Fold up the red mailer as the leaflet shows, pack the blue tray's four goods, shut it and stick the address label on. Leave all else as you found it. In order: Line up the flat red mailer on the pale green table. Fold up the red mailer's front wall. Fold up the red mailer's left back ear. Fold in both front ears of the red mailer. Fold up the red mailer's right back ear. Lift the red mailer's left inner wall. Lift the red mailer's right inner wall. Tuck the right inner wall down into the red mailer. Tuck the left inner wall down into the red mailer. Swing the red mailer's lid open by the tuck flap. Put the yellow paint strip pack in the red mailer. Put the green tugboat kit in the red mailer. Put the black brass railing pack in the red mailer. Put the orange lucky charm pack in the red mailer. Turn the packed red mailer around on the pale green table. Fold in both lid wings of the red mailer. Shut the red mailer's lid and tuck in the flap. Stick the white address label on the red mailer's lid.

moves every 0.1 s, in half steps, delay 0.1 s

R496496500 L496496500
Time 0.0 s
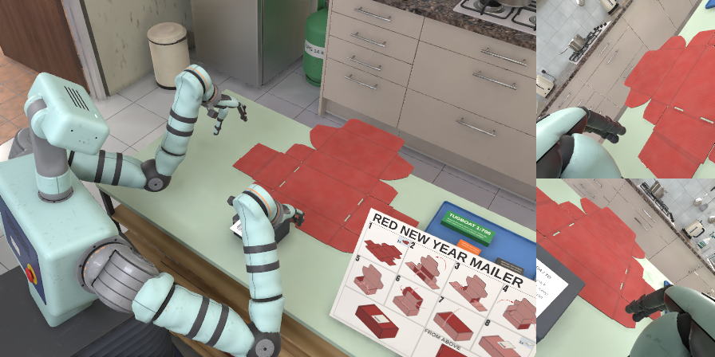C546 R511736438500600500576500565081t513490603i518589604m503590605e497740366 L475717518500600500424500435081t513510603i518411604m503410605e423735484

R500494504504500496500
R505490509509500493500e491520511
R515484515517498485500e483534515
R524474522528498476500e467560531
R528470527535498471500
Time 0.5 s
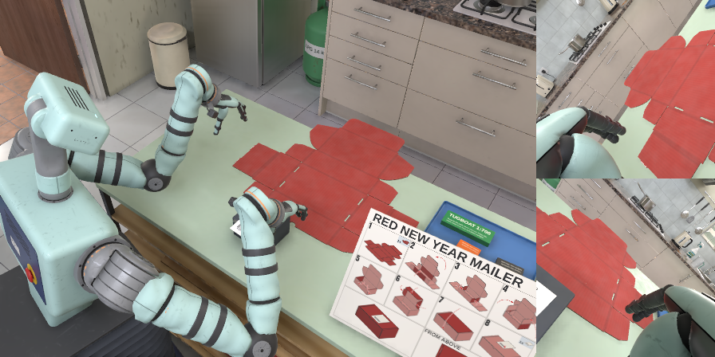C546 R514733440508599510575487565081t513490603i518589604m503590605e495743368 L475717518500600500424500435081t513510603i518411604m503410605e423735484

R532470529537498467500
R534472529537498467500
R532472529537500467500
R526476522531500473500
R517482516520500480500
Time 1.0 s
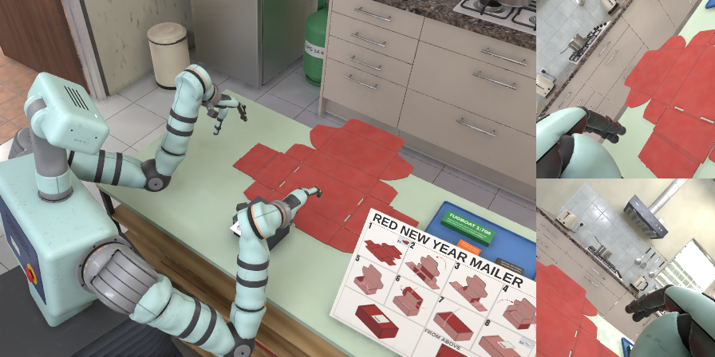C546 R524726449534584542564447555081t513490603i518589604m503590605e483760376 L474717518500600500424500435081t513510603i518411604m503410605e423735484

R507488509511500487500
R500494504
hold
hold
hold
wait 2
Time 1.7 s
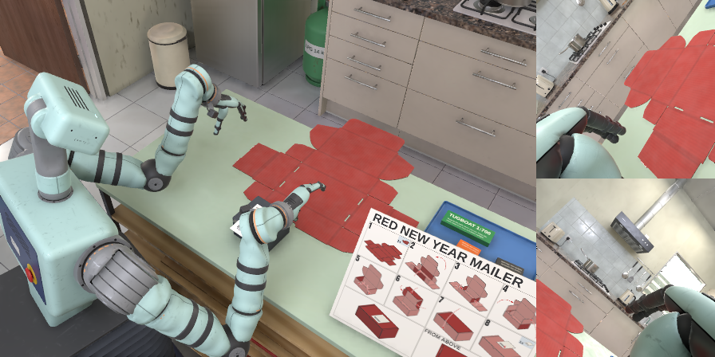C546 R526724451540579547560439552081t513490603i518589604m503590605e480763376 L475717518500600500424500435081t513510603i518411604m503410605e423735484

R494492499
hold
hold
hold
B499501498
B494504490
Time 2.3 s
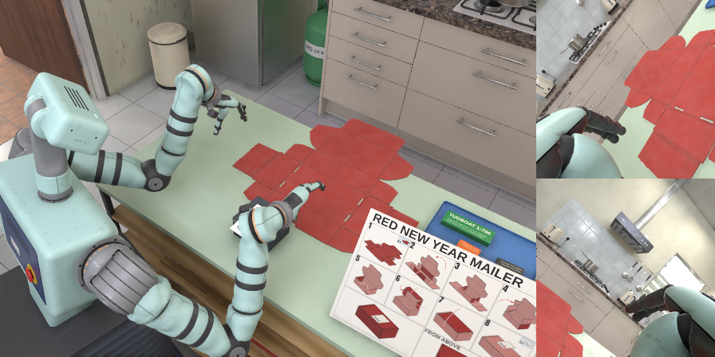C546 R526724451540579547560439551081t513490603i518589604m503590605e480763376 L474717518500600500424500435081t513510603i518411604m503410605e423735484

B487509478
L490494497 B479514465
B473520453
B468524443
B463527435
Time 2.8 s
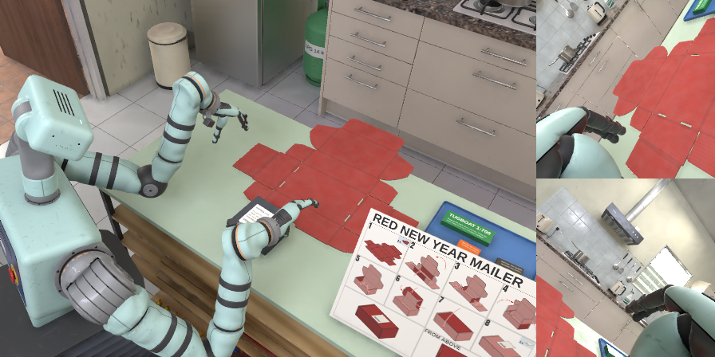C546 R519724434544579543565439545081t513490603i518589604m503590605e465763365 L475718506500600500418500443081t513510603i518411604m503410605e419735477

B460530429
B459532427
B459531427
B460530429
B462528434
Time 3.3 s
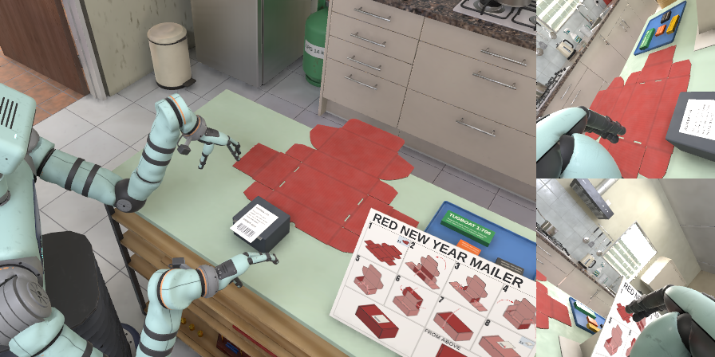C546 R488724393555579528575439524081t513490603i518589604m503590605e413763341 L467717474500600500405500469081t513510603i518411604m503410605e405735462

B466525441
B472521450
B478516461
B485510474
B493505488
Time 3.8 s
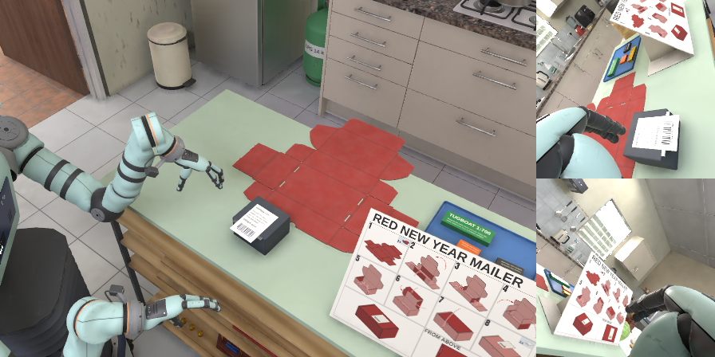C546 R464724372559578518578439510081t513490603i518589604m503590605e385763335 L459717456500600500401500487081t513510603i518411604m503410605e397735457

hold
hold
R498496502
hold
hold
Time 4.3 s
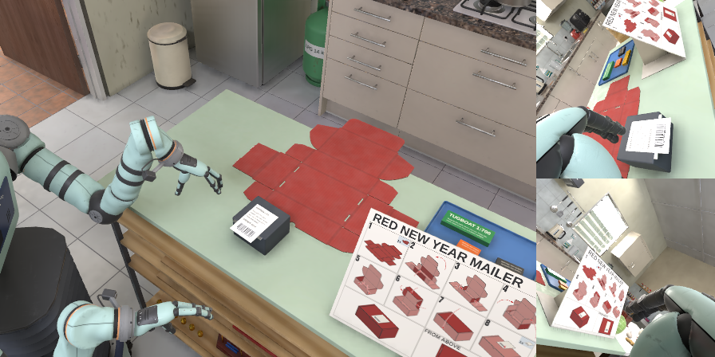C546 R462724370559579516579439508081t513490603i518589604m503590605e382763335 L458718454499600500401500489081t513510603i518411604m503410605e396735456

hold
hold
hold
R498496502 B499501499
B497505496
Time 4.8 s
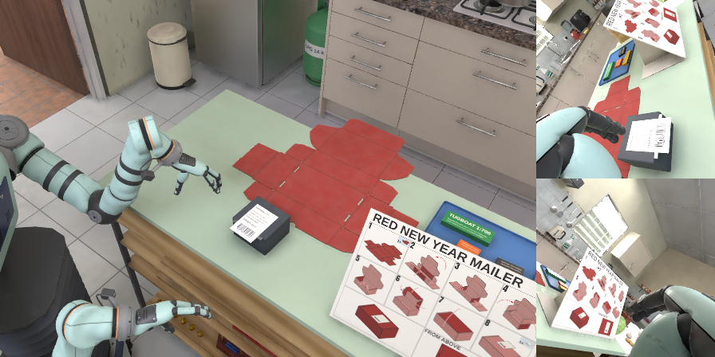C546 R462724370560579516579439508081t513490603i518589604m503590605e382763335 L458718454500600500401500489081t513510603i518411604m503410605e396735456

B494509493
B491513491
B488517488
B485521484
B482524481
